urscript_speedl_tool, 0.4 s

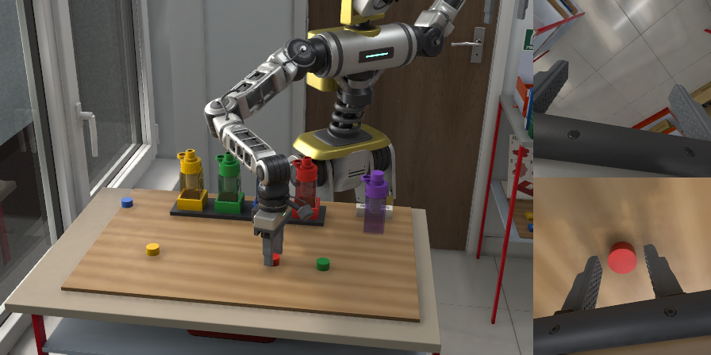R 16 815 1356, 0 100 0, -38 0 -92, 47. L 640 392 1885, 0 100 0, 88 0 48, 110. Base. Camera 847, 0 42 91, 100 0 0

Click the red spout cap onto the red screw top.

speedl(in_tool([0.000, -0.001, 0.013, 0.00, 0.00, 0.00]), a=5) # right
rq_move(146) # right
speedl(in_tool([0.000, 0.000, 0.000, 0.00, 0.00, 0.00]), a=5) # left
rq_move(0) # left
set_base([0.000, 0.000, 0.000])
